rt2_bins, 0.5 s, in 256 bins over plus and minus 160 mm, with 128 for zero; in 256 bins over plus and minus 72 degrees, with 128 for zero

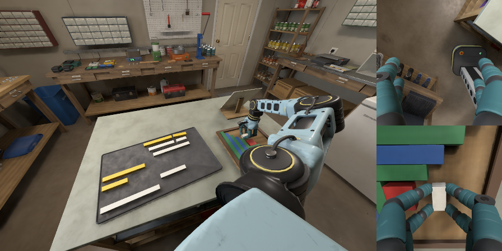R 215 -710 42, 0 0 -100, 87 -50 0, 16, tips 19 -17 130, 19 16 131, -19 16 131, -19 -16 131. L 393 410 303, 0 0 -100, 0 -100 0, 112, tips 19 66 131, 19 -66 131, -19 -66 131, -19 66 131. Base. Head -47 42. Camera 109 -63 615, 50 -55 -67, -73 -68 0

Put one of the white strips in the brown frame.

0 127 130 128 128 128 128 251 128 128 128 128 128 128 128 128 128 128 128 128 128 128 128 128 128 128 0 128 128 128 128 128 128 128 128 128 128 128 128 128 128 128 128 128
